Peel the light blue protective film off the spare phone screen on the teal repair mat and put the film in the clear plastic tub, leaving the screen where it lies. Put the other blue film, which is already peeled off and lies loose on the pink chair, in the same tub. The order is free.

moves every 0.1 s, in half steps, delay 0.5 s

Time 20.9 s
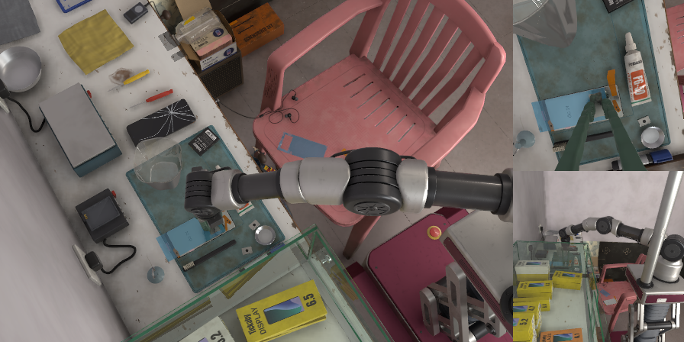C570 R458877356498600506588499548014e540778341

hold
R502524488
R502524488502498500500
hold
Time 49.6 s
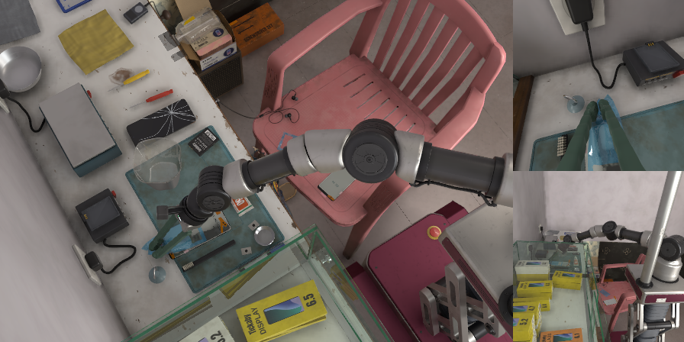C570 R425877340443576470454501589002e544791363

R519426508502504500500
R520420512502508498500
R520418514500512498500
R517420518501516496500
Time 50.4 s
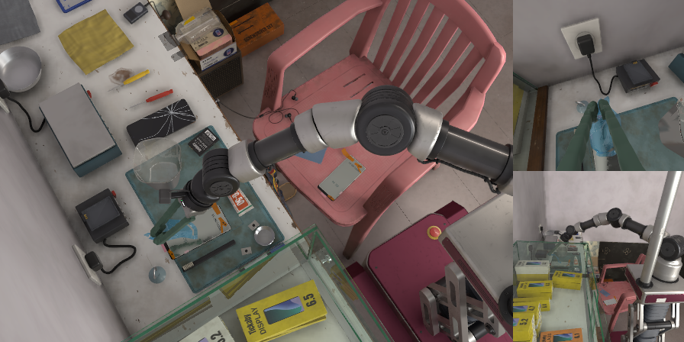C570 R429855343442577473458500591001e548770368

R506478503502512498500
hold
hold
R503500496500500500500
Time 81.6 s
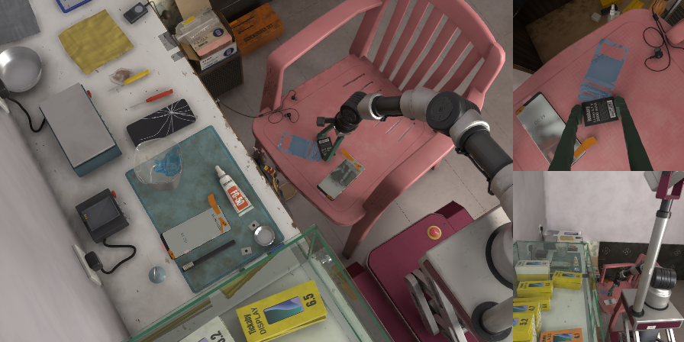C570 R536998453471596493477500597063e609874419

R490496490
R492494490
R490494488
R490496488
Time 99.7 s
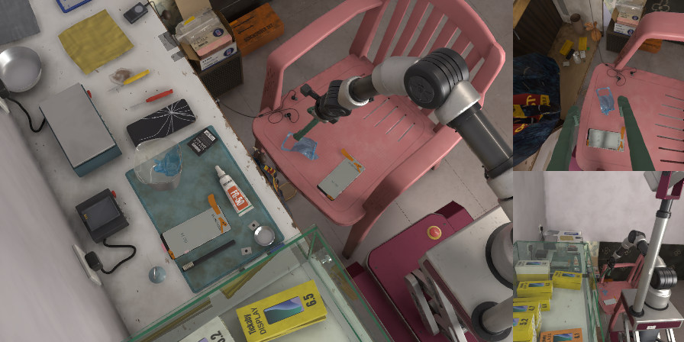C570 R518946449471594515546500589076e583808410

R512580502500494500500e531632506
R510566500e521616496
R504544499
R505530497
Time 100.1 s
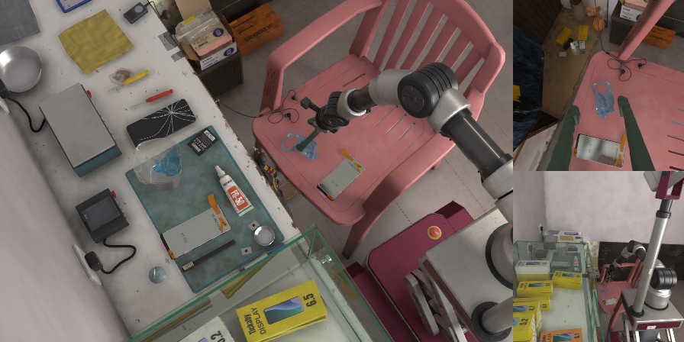C570 R520970451471595512540500592076e584831415

R503512496
hold
hold
hold
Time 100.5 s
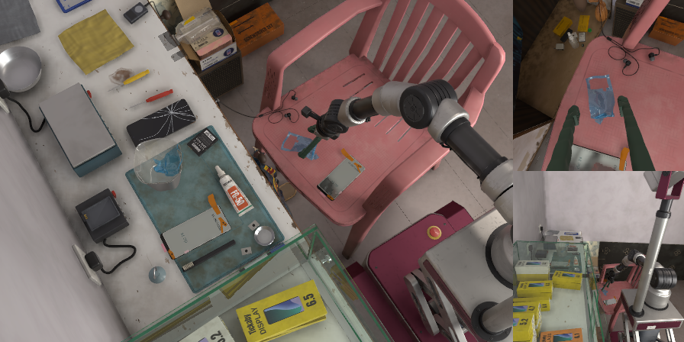C570 R522985452471595510536501593076e589852417

hold
hold
hold
R499496496
hold
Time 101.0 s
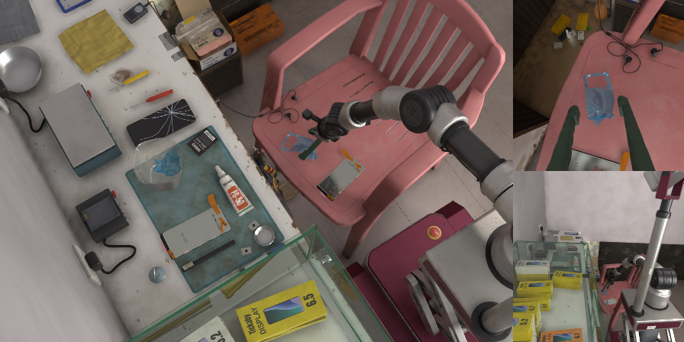C570 R523990453471595511537501593076e590857416

R499494494
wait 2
R501508494
R501520494
R501524494
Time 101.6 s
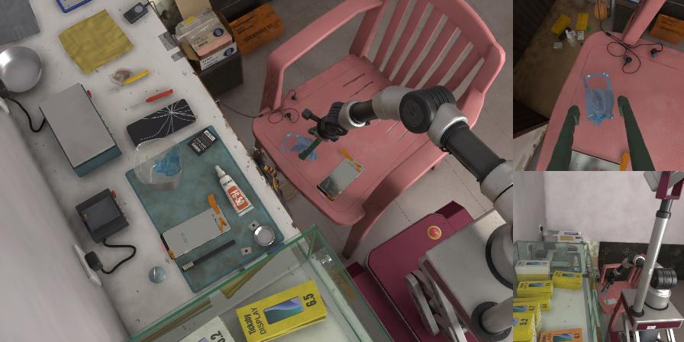C570 R522990453471595511537501593076e590857416

R501520494
R502514492
R501508494
R501502494
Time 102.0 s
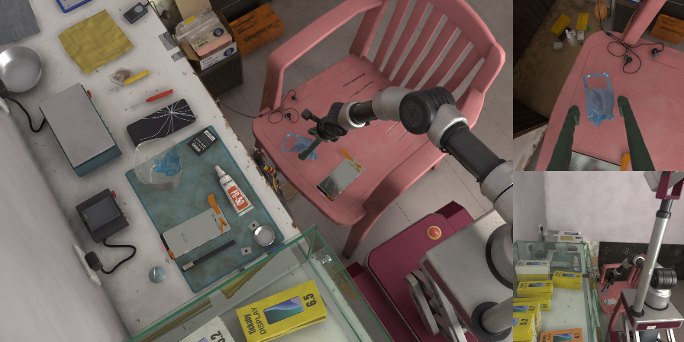C570 R522992453471595511537501593076e590858416

hold
hold
R500492492500500500469
hold
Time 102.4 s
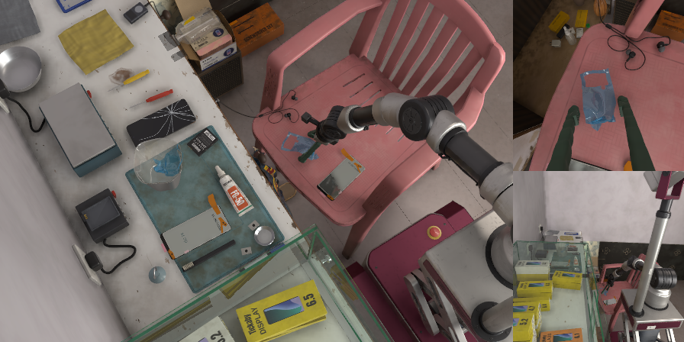C570 R522997453471595511537501593076e590865414

R501494494
hold
hold
hold
hold
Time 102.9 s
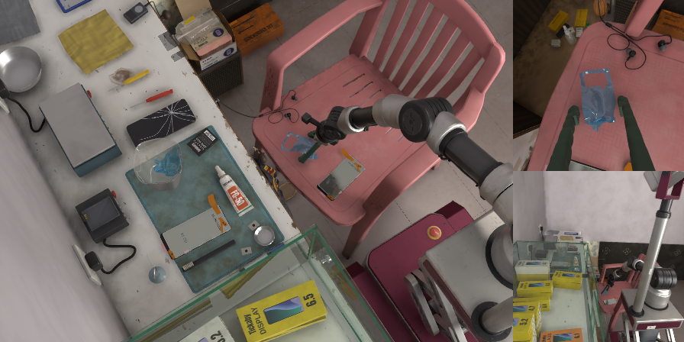C570 R522998453471595511537501593076e591866414

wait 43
R500494492502500500490
R500494492502500500490
R499492494502498500490
R501492494500498500490
R501494494500500500490
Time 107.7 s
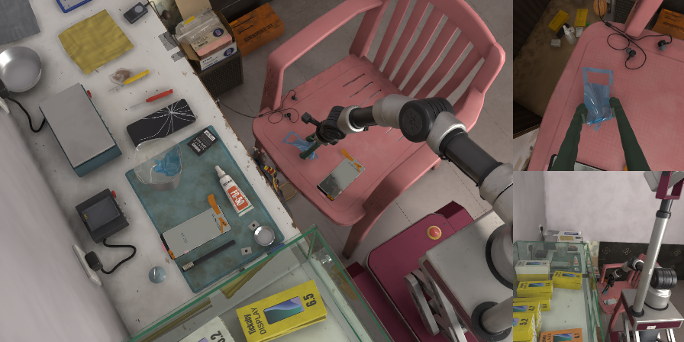C570 R523998453471595510537501593045e591866414

R502494492500500500490
R500494492502500500490
hold
hold
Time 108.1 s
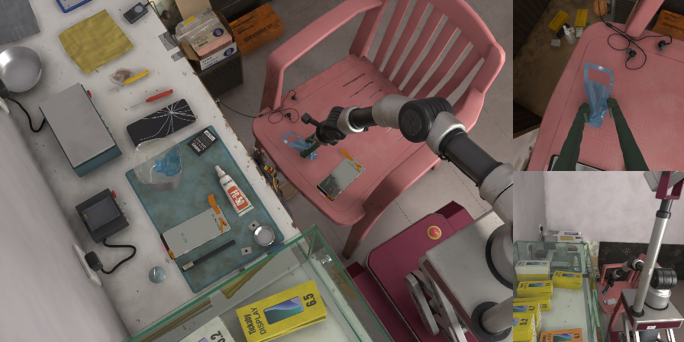C570 R522997453471595511536501593030e590866414

hold
R500494492500500500492
R500494492500500500492
hold
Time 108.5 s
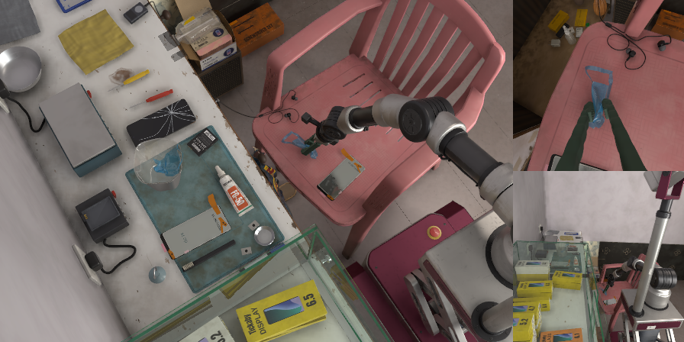C570 R523997453471595511537501593015e590866414

hold
hold
hold
R501494494502498500495
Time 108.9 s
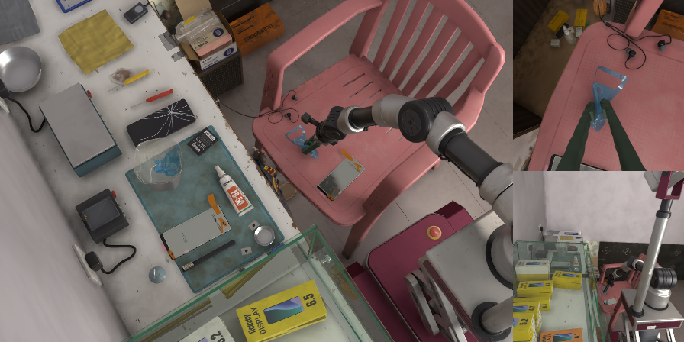C570 R522998453471595511537501593007e590866414

hold
R500494492500500500500
hold
hold
hold
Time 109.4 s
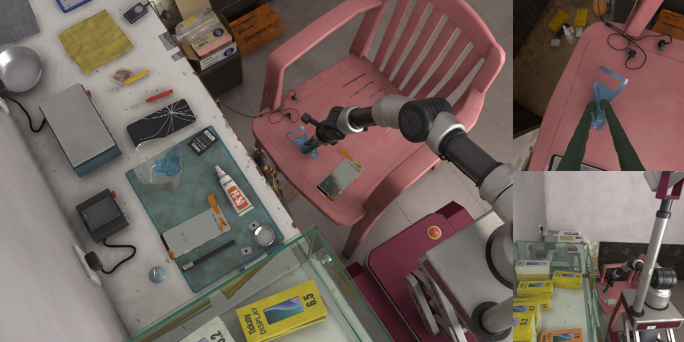C570 R522998453471595511537501593003e590866414

hold
hold
hold
R499484494
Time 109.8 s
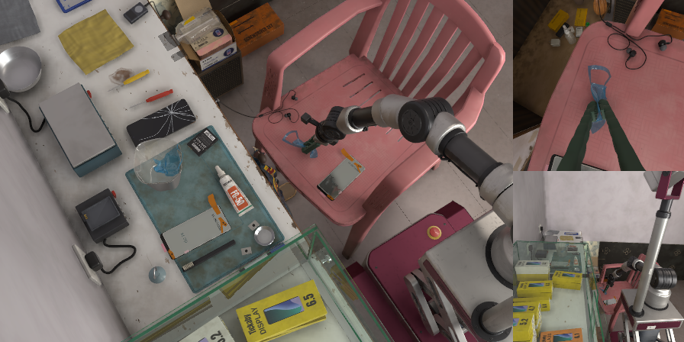C570 R522998453471595511537501593001e590866414

R497474493
R497460495
R496448491
R494430489
R495422485
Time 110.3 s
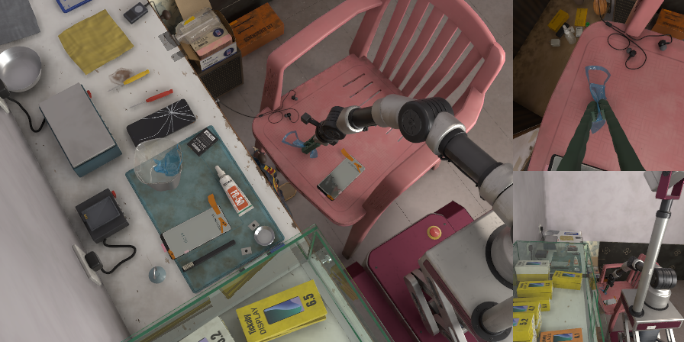C570 R523998453471595511537501593001e590866414

R497428485
R498444487
R500468492500500500500
hold
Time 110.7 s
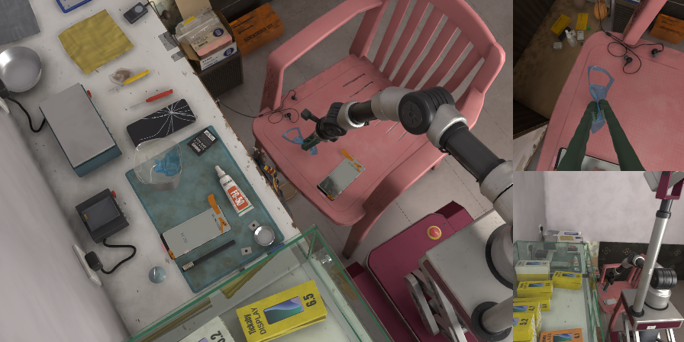C570 R522991453471595511537501593001e589858416

hold
hold
R499474494
R498448491
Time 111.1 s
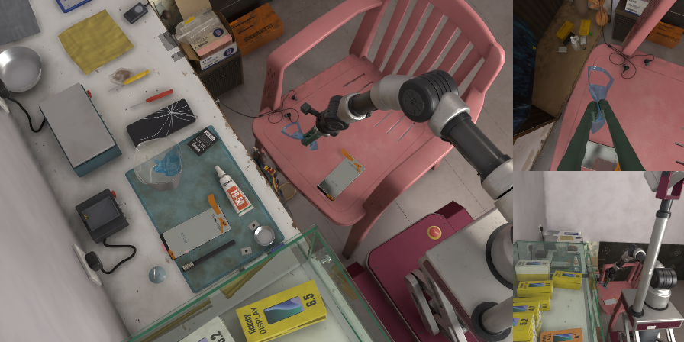C570 R521975451471595511537500593001e587841417

R494428491
R494418489
R492404488500498502500
R491394486501498504500e527448509
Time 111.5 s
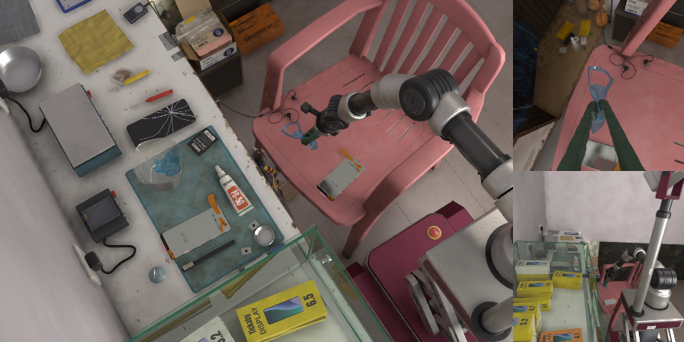C570 R521975451471595511537501593001e587840417

R490390488501498504500e531448508
R492390488501496504500
R492390488501496506500
R492394488501496506500
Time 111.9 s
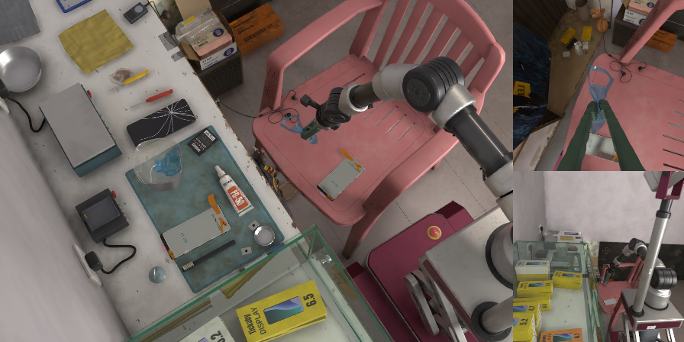C570 R520959449471595511537500593001e586826416

R492392488501496504500
R490392488501496504500
R492392488501496506500
R492392488501496506500
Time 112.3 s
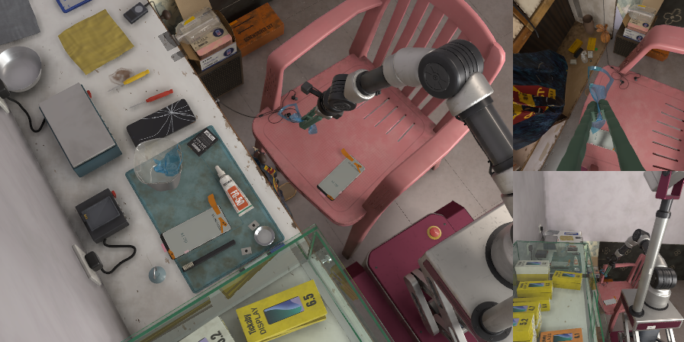C570 R518935448467593512535500594001e591806414

R492392488501498506500
R490392488501498504500
R490390488501496506500e534486505
R490390488501496506500e533490506
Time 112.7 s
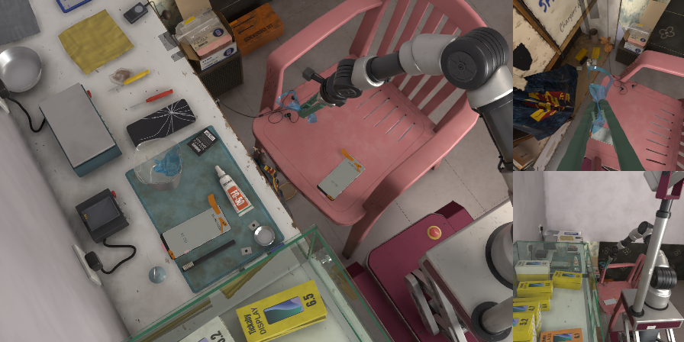C570 R516912446462592512533501595001e598790411

R488394488501496506500
R481392484503496507500
R474396477503496507500
R465400469501496506500
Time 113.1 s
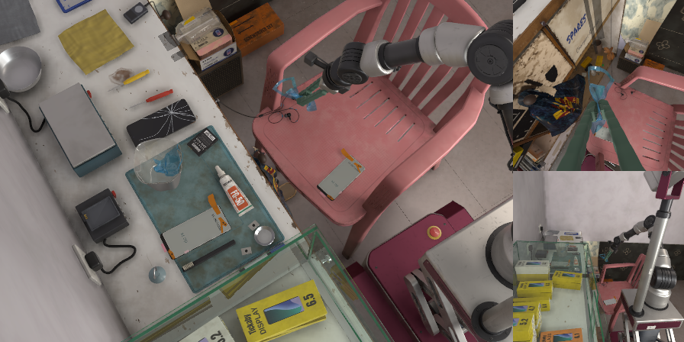C570 R514888444459590513531501595001e607777406

R452408462501496506500
R441420456501498506500
R431432448503498507500
R426444443503496507500
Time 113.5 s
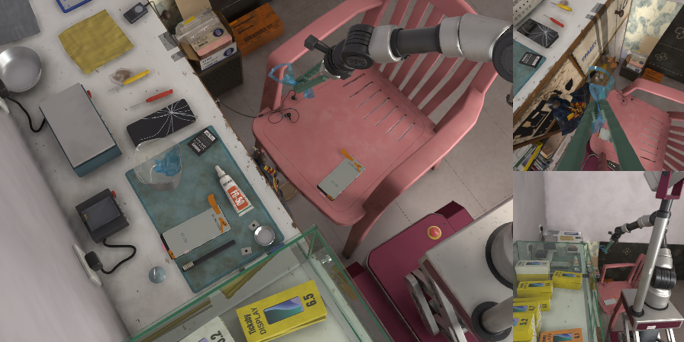C570 R511866441454588513528501596001e615767401

R422460440503496507500e433534501
R416470437e426540502
R415480435503498507500
R413484434502496509500
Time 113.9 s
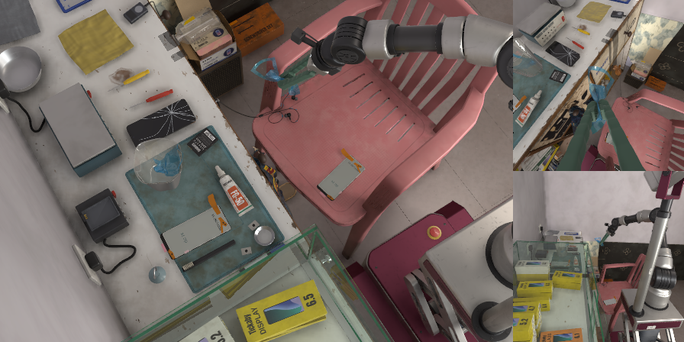C570 R500847433450586512526501597001e614762395

R413486434503496507500
R415488437503496507500
R413490434503498507500
R415490435503498507500
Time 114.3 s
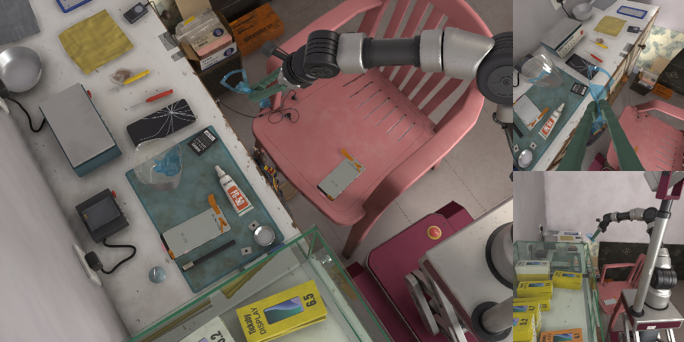C570 R482839420447584512524501597001e603762389

R415488435503496507500
R415492435503498507500
R419504435
R426522441
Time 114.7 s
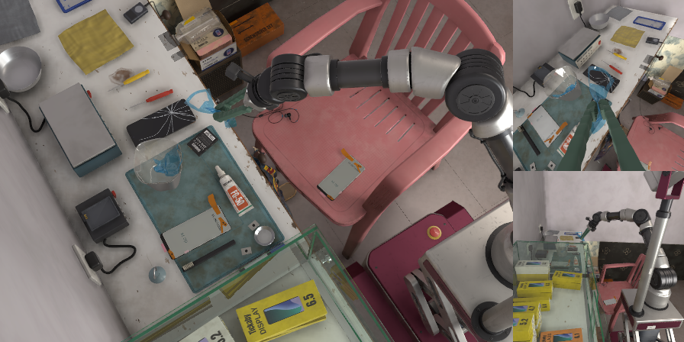C570 R462837407443582512521500598001e588766383

R446550461502498502500
R471572482
R489570494
R495560495e474566519
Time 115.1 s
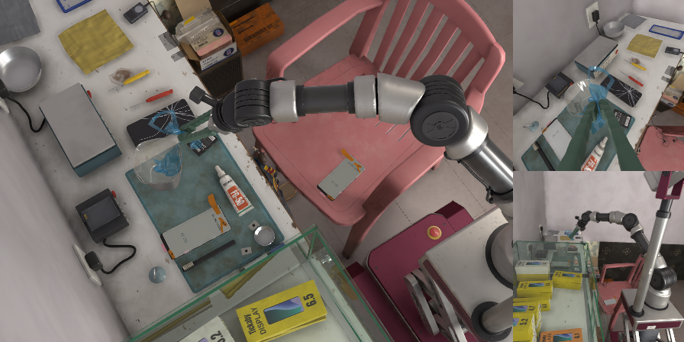C570 R443835393440579512519500598001e573775375

R493554495500500498500
R490554500
R488552500499500496500
R488548498499500496500
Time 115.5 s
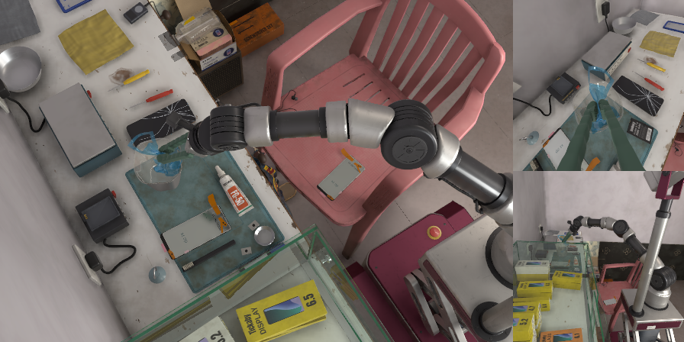C570 R432847387440579512519500598001e561786368

R491544496501500496500
R495540495500500498500
R499534496500500498500
R503526496
